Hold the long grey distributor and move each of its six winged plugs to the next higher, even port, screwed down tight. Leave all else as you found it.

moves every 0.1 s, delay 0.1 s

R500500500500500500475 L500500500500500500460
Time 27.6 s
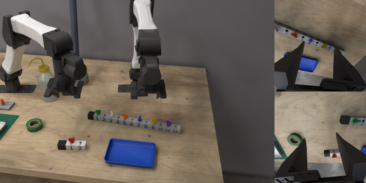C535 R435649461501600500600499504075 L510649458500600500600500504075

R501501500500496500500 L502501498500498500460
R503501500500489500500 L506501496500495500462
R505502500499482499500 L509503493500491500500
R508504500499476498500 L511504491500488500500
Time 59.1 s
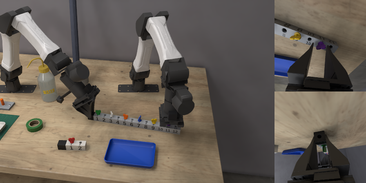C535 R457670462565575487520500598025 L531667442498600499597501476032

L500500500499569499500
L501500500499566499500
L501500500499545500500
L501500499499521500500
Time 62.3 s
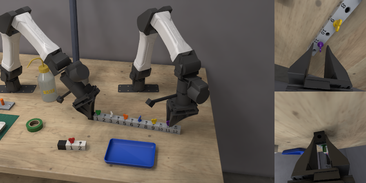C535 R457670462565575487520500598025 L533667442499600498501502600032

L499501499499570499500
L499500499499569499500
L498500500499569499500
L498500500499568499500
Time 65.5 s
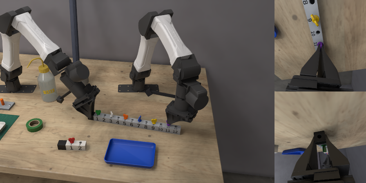C535 R457670462565575487520500598025 L532667442498600498535503594002

L500501500501435501500
L500501500501456501500
hold
L500501500500494500500
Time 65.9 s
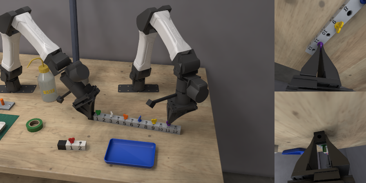C535 R457670462565575487520500598025 L532667442499600498466501594002

hold
hold
L500499500
L500496500
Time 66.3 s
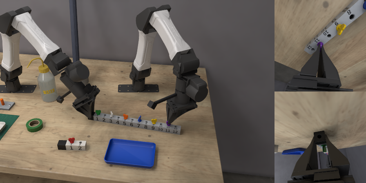C535 R457670462565575487520500598025 L532667442499600498463502593002

L502494500
L503493500
L502495500
hold
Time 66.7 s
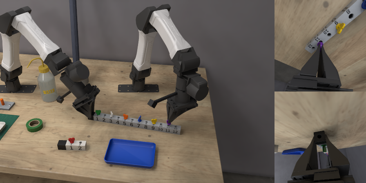C535 R457670462565575487520500598025 L533665442499600498463502593002

L501499500
hold
L502499500
L509499498
L517500497
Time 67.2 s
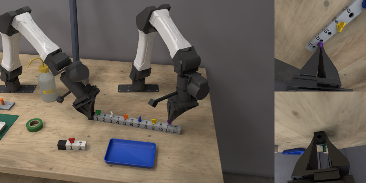C535 R457670462565575487520500598025 L534665442499600498463502593002

L518502496
L513504498
L507504499
hold
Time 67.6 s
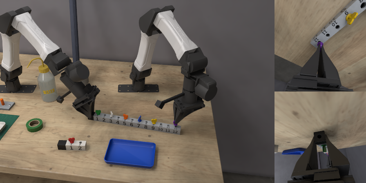C535 R457670462565575487520500598025 L539666441499600498463502593002

hold
hold
L500502499
L500504499
L500504499
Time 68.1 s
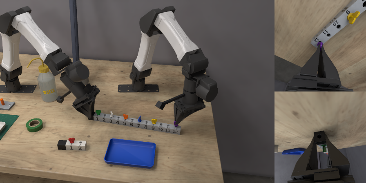C535 R457670462565575487520500598025 L539666441499600498463502593002

L500504500500504500500
L501503500500525500500
L501502500499548499500
L502502500499564498500
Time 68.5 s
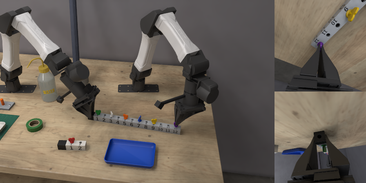C535 R457670462565575487520500598025 L539667441498600497490502599002

L502503500499569498500
L501503500499570498500
L501503500499570498500
L501503500499569498500
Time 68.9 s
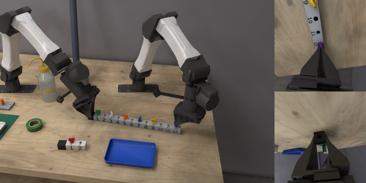C535 R457670462565575487520500598025 L539667441498600497571503570002

L500503500499570498500
L500502500499570498500
L500503500499569498500
L499502500499569499500
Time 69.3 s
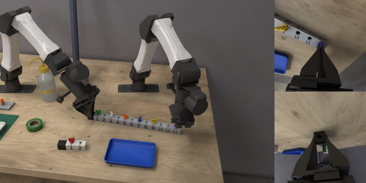C535 R457670462565575487520500598025 L539667441498600498600502498002

L499502500499569499500
L500502501498570499500
L501502501498565499500
L501502501499544499500
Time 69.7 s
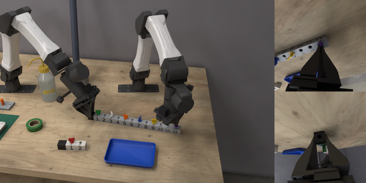C535 R457670462565575487520500598025 L539668441498600498553499415002

L500502500500520500500
hold
L500502500500501500500
hold
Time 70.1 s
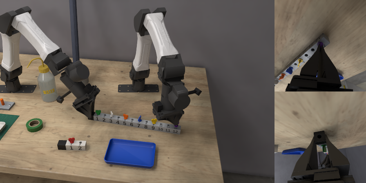C535 R457670462565575487520500598025 L539668441498600498537499407002

L500502499500496500530
L500501499501476501500
L499500498501452501500
L499499498501436501500
L500500499501431501500
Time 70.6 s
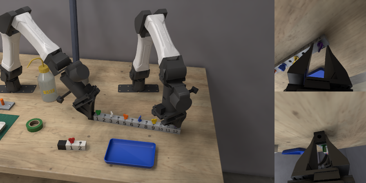C535 R457670462565575487520500598025 L539668441498600498561500421032

L501500499501431501500
L501500499502431501500
L501499500502431502500
L501499500501431502500
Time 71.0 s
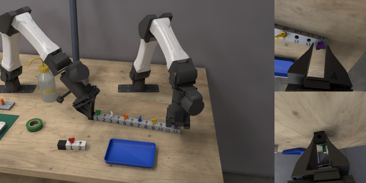C535 R457670462565575487520500598025 L539668441498600498599502510032

L502499500501431501500
L502499500502431501500
L501499500502431501500
L501499500501431501500
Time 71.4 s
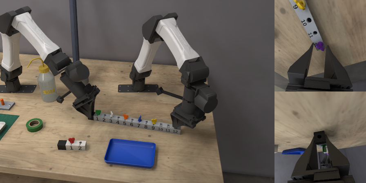C535 R457670462565575487520500598025 L540667441498600498554503584032

L500499500501431501500
L499499500501435501500
L500499500501455501500
hold
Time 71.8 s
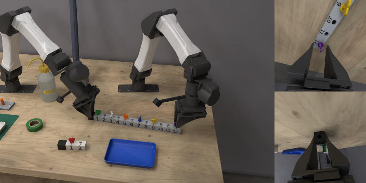C535 R457670462565575487520500598025 L539667441498600498472501596032

L500500500500494500500
L500500500
hold
L500500500499501500468
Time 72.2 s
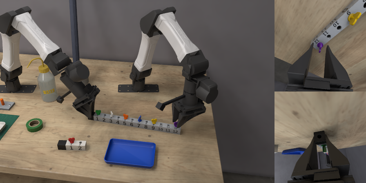C535 R457670462565575487520500598025 L539667441498600498463501593032

L500499500499502500500
L500499501500507499500
L501500501499527499500
L502501501499549499500
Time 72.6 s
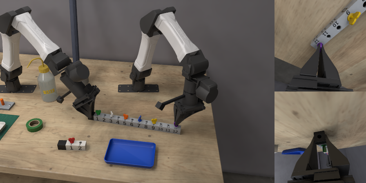C535 R457670462565575487520500598025 L539667441498600498469501595003

L502501500499564498500
L502501499498568498500
L501501498498569498500
L501501498498569498500
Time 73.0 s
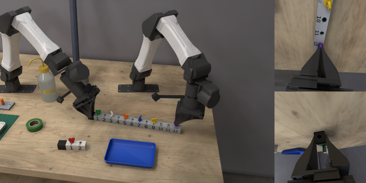C535 R457670462565575487520500598025 L539667441498600498536502593002

L501501498498568498500
L501501498498568499500
L500501498498568499500
L500501498498569499500
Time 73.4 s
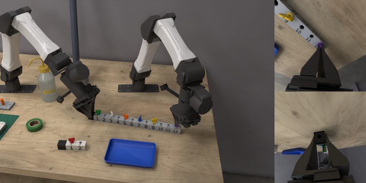C535 R457670462565575487520500598025 L539667442498600499598502521002

L500501499498569499500
L500501499498568499500
L500501499498568499500
L500501499498565499500
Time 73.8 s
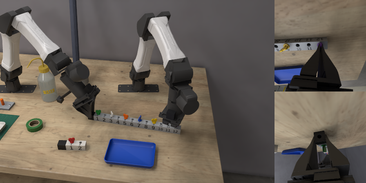C535 R457670462565575487520500598025 L539668442498600499578501437002

L500500499499545500500
L499500499499521500500
hold
hold
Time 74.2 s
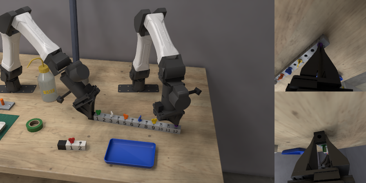C535 R457670462565575487520500598025 L539668441498600498538499407002

L499500499500476501530
L499500499501451501500
L499500498501434502500
L499499499501431502500
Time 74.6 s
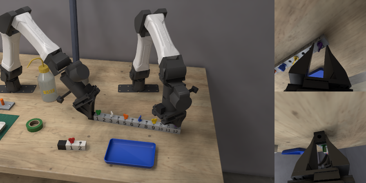C535 R457670462565575487520500598025 L539668441498600498570500428032

L500499499501431502500
L500500500502431501500
L501500500502430501500
L501500500501431502500
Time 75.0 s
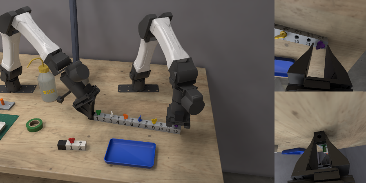C535 R457670462565575487520500598025 L539667441498600498599502510032

L501499500501431502500
L502499500501431502500
L502499500501431501500
L501499500501431501500
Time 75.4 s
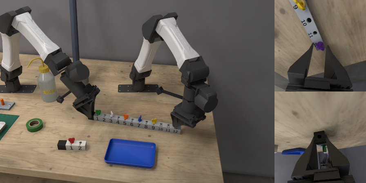C535 R457670462565575487520500598025 L540667441498600497554503584032

L500499500501431502500
L499499500501435502500
L500500500501455501500
hold
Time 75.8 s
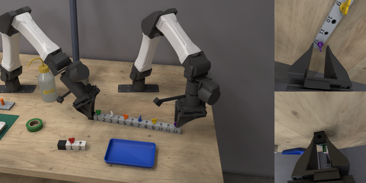C535 R457670462565575487520500598025 L540667441498600498472502596032

L500500499
hold
L501500500500500500468
L501500500500501500500
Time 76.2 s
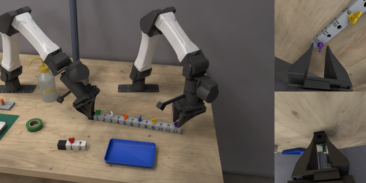C535 R457670462565575487520500598025 L540667441498600498463501593032

L500500500500507499500
L500500500499527499500
L501501500499549499500
L502501500499564498500
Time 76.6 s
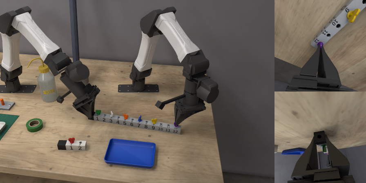C535 R457670462565575487520500598025 L539667441498600498483502599002

L501501500499569498500
L501501499499569498500
L501502499499569498500
L500502499498568498500
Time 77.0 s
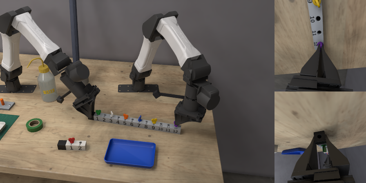C535 R457670462565575487520500598025 L539667441498600498565503576002

L500502499498568499500
L500502499499569499500
L500502499499569498500
L499502499498569498500
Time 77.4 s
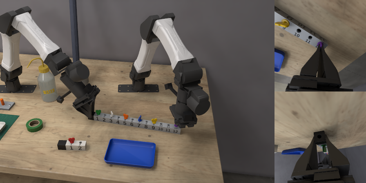C535 R457670462565575487520500598025 L539668441498600498600502498002

L499501499498569499500
L500501500498569499500
L500502501498564499500
L500502500499543499500
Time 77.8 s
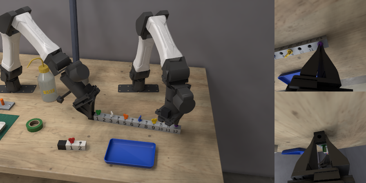C535 R457670462565575487520500598025 L539668441498600498561500421002

L500501500500520500500
hold
hold
L499501499500476501530
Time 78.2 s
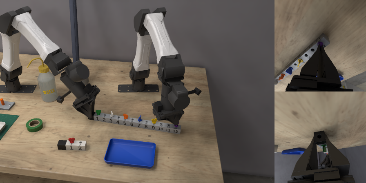C535 R457670462565575487520500598025 L539668442498600498538499407002

L499500499501451501500
L499500499501435501500
L500499499501432501500
L501499499501430502500
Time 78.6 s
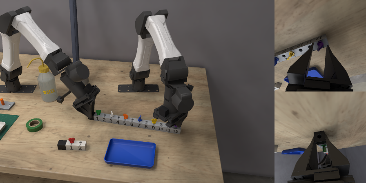C535 R457670462565575487520500598025 L539668441498600498584500446032

L501499499501431502500
L501499500502431502500
L501499500502431502500
L501499499501431501500
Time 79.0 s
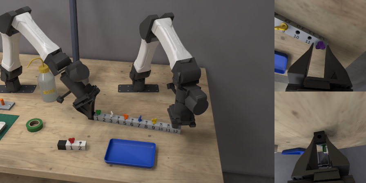C535 R457670462565575487520500598025 L539667441498600498595503532032

L502499499501431501500
L502499500501431502500
L501499501501431502500
L500499501501430501500
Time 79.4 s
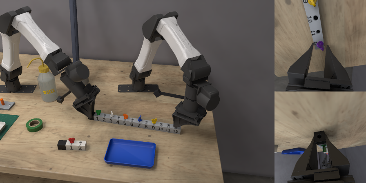C535 R457670462565575487520500598025 L540667441498600497534503594032

L499499500501435501500
L500499500501456501500
L500500500
hold
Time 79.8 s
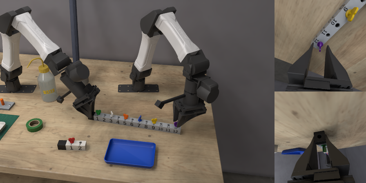C535 R457670462565575487520500598025 L540667441498600498464502593032

L501500500500499500500
L501500500500500500468
L500500500500501500500
L500500501499507500500
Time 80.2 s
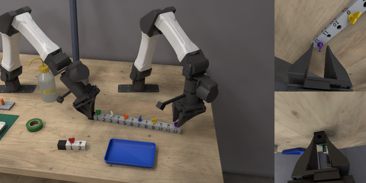C535 R457670462565575487520500598025 L540667441498600498463501593016

L501501501499527499500
L501501501499550499500
L502501500499563498500
L502502500499567498500
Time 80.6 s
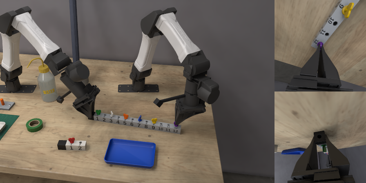C535 R457670462565575487520500598025 L540667441498600498504503600002

L501502500499568498500
L501502499499569498500
L501502499498570498500
L500502499498569498500
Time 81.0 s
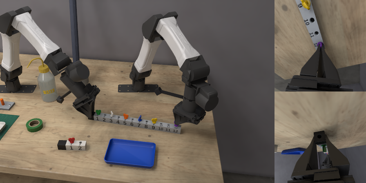C535 R457670462565575487520500598025 L539667442498600498579503561002

L500502499499569498500
L499502499499569498500
L499502499499569499500
L499502499498568499500
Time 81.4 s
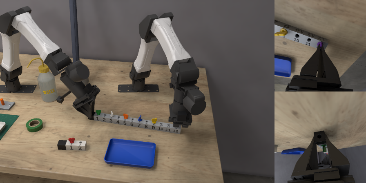C535 R457670462565575487520500598025 L539667442498600498599501487002

L500502500498568499500
L501502501498564499500
L500502500499544500500
L500501500500521500500
